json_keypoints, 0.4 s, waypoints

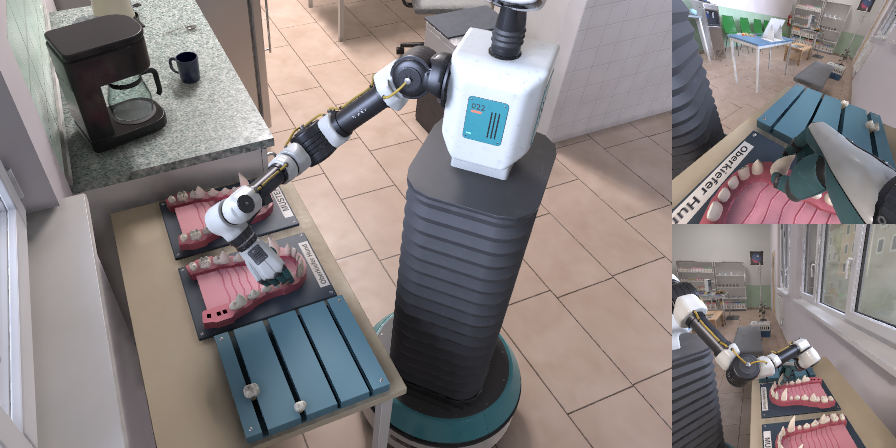R 355 -362 31, -36 24 -90, 53 85 2, 6, tips 16 32 124, 16 59 126, 7 45 62, -10 43 56, -22 42 51. Base. Camera 1180 159 1145, -65 -31 -69, -42 91 0
{"arm": {"points": [398.6, -391.8, 139.2, 348.3, -373.2, 31.1, 361.9, -351.6, 31.5], "thumb": [15.9, 31.5, 124.3], "index": [15.7, 59.3, 125.5], "middle": [6.7, 44.8, 62.5], "ring": [-10.5, 43.2, 55.6], "little": [-21.9, 41.9, 50.7]}, "base": [0.0, 0.0, 0.000]}

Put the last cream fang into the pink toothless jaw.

{"arm": {"points": [398.5, -391.5, 130.7, 349.7, -370.6, 22.6, 360.4, -353.6, 23.0], "thumb": [16.2, 40.8, 121.9], "index": [17.2, 49.8, 122.5], "middle": [6.7, 44.9, 62.5], "ring": [-10.7, 43.6, 55.4], "little": [-21.5, 41.9, 50.7]}, "base": [0.1, 0.0, 0.000]}
